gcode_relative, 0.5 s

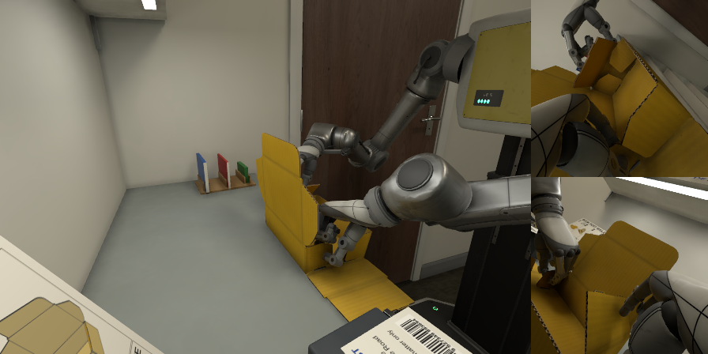R 618 -152 81, 45 32 -84, 68 48 55, 47, tips 12 8 134, 16 95 136, 7 47 81, -11 43 71. L 653 58 27, 43 -6 -90, -14 98 -14, 0, tips 19 -44 122, 20 -58 124, 7 -49 68, -11 -47 60. Base. Camera 892 441 343, -30 -90 -32, -95 32 -2

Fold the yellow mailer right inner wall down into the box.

T1 G91 G1 X6.5 Y8.1 Z-12.4 A-3.6 B4.1 C13.3 S7.4
T1 M100 (thumb) 2.5 29.2 -3.3
T1 M100 (index) 1.1 -29.9 -3.3
T1 M100 (middle) 0.0 0.3 -4.1
T1 M100 (ring) 0.0 -0.1 -3.4
T2 G91 G1 X-0.2 Y0.4 Z0.1
